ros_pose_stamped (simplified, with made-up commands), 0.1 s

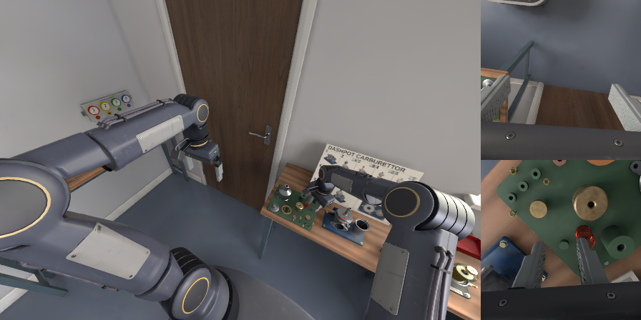R 572 -92 60, 0 0 -100, 63 77 0, 35. L 331 315 338, 0 0 -100, 0 100 0, 110. Base. Camera 47 38 741, 66 32 -68, 44 -90 0
right_pose: {position: {x: 0.5722, y: -0.0920, z: 0.0604}, orientation: {x: 0.337, y: 0.942, z: 0.000, w: 0.000}}
right_gripper: {position: 0.0346}
left_pose: {position: {x: 0.3306, y: 0.3148, z: 0.3382}, orientation: {x: 0.000, y: -1.000, z: 0.000, w: 0.001}}
left_gripper: {position: 0.1100}
base: {forward: 0.0000, left: 0.0000, turn_left: 0.000}

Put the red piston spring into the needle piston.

right_pose: {position: {x: 0.5730, y: -0.0911, z: 0.0621}, orientation: {x: 0.322, y: 0.947, z: 0.000, w: 0.000}}
left_pose: {position: {x: 0.3307, y: 0.3149, z: 0.3381}, orientation: {x: 0.000, y: -1.000, z: 0.000, w: 0.000}}
